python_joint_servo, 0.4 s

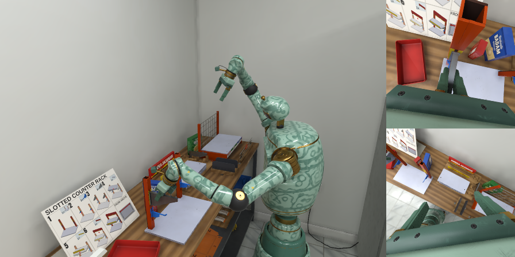R joints 155 25 -85 77 -126 145 -27, 416 -141 599, 49 0 -87, 39 -90 21, 110. L joints 74 47 -41 76 94 -100 -149, 655 378 208, 51 -13 -85, -26 -96 0, 11. Torso joints 321. Base. Camera 280 1393 900, 18 -93 -31, -98 -18 -3
right.servo_j([2.704, 0.440, -1.485, 1.341, -2.193, 2.534, -0.472])
right.gripper.move(0.110)
left.servo_j([1.289, 0.815, -0.718, 1.319, 1.648, -1.737, -2.593])
left.gripper.move(0.011)
torso.move(0.321)
base.move(0.000, 0.000, 0.000)

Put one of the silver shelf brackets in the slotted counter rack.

right.servo_j([2.704, 0.440, -1.485, 1.342, -2.193, 2.535, -0.472])
left.servo_j([1.279, 0.817, -0.715, 1.320, 1.645, -1.727, -2.599])
left.gripper.move(0.000)
